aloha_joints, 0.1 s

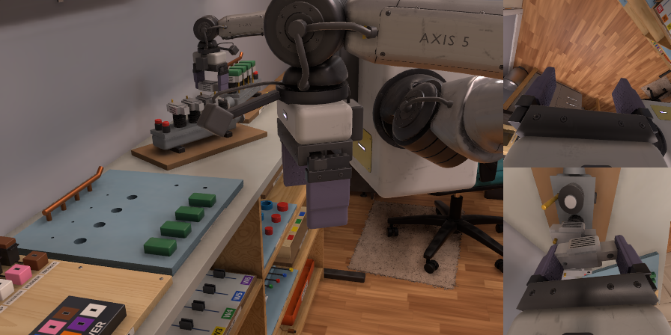R joints 51 106 -57 86 -80 85 118, 294 -724 1095, 0 0 -100, -71 70 0, 82. L joints 31 113 -10 128 120 -95 30, 283 440 1239, 0 0 -100, 0 -100 0, 94. Torso joints 530. Base. Camera 417 943 1476, -13 -92 -37, -99 16 -5
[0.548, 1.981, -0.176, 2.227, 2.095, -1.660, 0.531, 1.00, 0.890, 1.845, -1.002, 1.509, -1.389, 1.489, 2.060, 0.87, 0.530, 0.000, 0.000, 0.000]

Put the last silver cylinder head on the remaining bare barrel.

[0.547, 1.981, -0.176, 2.227, 2.095, -1.660, 0.531, 1.00, 0.877, 1.848, -1.001, 1.437, -1.387, 1.489, 2.108, 0.77, 0.530, 0.000, 0.000, 0.000]
